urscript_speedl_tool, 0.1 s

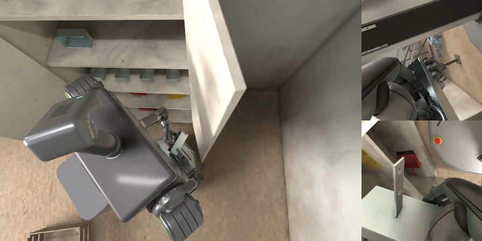R -140 1310 154, -52 -39 76, -35 91 22, 85, tips 19 6 149, 25 109 149, 5 109 149, -15 109 145, -33 107 130. L -122 1309 200, 81 33 -49, 53 -3 85, 19, tips 18 -38 148, 28 -75 149, 7 -75 149, -11 -49 69, -25 -48 62. Camera 1994, -8 96 27, 100 8 0

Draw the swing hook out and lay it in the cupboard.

speedl(in_tool([0.000, 0.000, 0.000, 0.00, 0.00, 0.00]), a=5) # right
rq_move(98) # right
set_thumb([0.000, 0.000, 0.000]) # right
set_index([0.000, 0.000, 0.000]) # right
set_middle([0.000, 0.000, 0.000]) # right
set_ring([0.000, 0.000, 0.000]) # right
set_little([0.000, 0.000, 0.000]) # right
speedl(in_tool([-0.002, 0.001, -0.028, 0.00, 0.00, 0.00]), a=5) # left
rq_move(245) # left
set_thumb([0.000, 0.000, 0.000]) # left
set_index([0.000, 0.000, 0.000]) # left
set_middle([0.000, 0.000, 0.000]) # left
set_ring([0.000, 0.000, 0.000]) # left
set_little([0.000, 0.000, 0.000]) # left
